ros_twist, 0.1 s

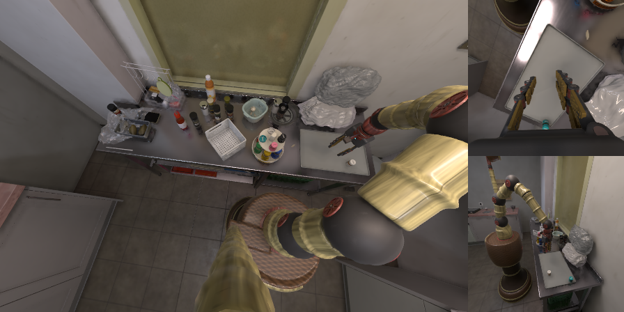R 502 -233 166, -1 2 -100, 75 67 1, 47. Base. Camera 31 204 928, 34 10 -93, 27 -96 0

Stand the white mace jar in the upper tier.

twist: {linear: {x: 0.009, y: -0.215, z: -0.080}, angular: {x: 0.02, y: 0.00, z: 0.26}}
gripper: {position: 0.047}
cmd_vel: {linear: {x: 0.000, y: 0.000}, angular: {z: 0.00}}
